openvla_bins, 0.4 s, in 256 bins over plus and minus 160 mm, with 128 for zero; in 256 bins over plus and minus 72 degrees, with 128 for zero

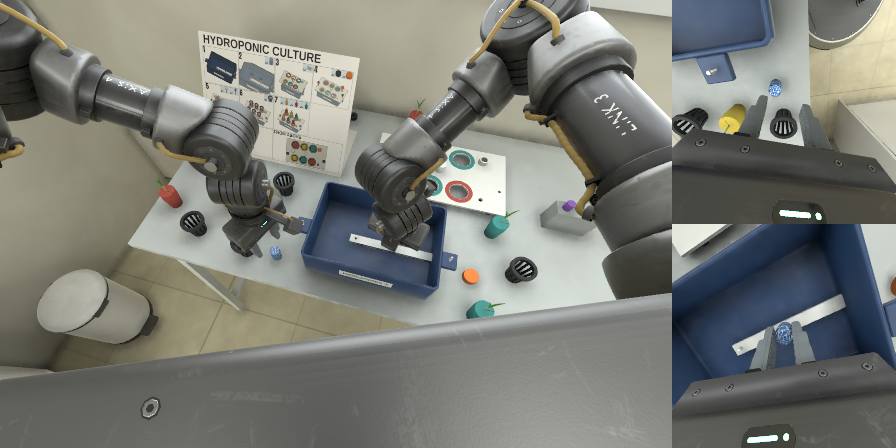R 136 30 684, 14 25 96, 88 42 -24, 22. L -148 39 635, 0 49 87, -60 70 -40, 44. Base. Camera 1533, 0 -49 -87

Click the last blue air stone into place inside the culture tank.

128 129 130 128 128 128 0 129 131 152 128 119 113 102 128 128 128
